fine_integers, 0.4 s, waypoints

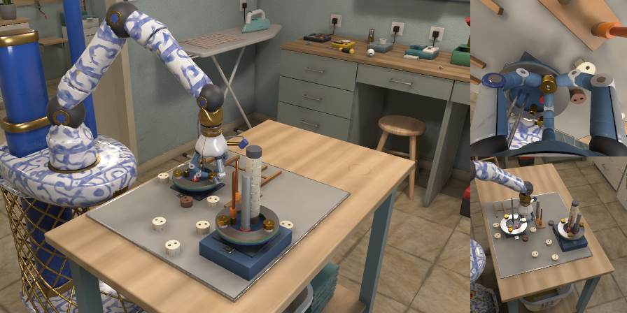R 487 172 891, -3 6 -100, 9 -99 -6, 24, tips 0 -20 132, 17 11 133, -17 10 132. Base. Camera 1228 -717 1538, -53 72 -45, 80 60 1
48690,17233,89107,-30756,-1422,366,2418,0,-2030,13209,1657,1123,13329,-1725,1001,13221,0,0,0

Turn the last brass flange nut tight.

48624,17150,89069,-28183,-12515,682,2784,0,-2224,13240,1947,1194,13251,-1825,1101,13221,-9,12,1
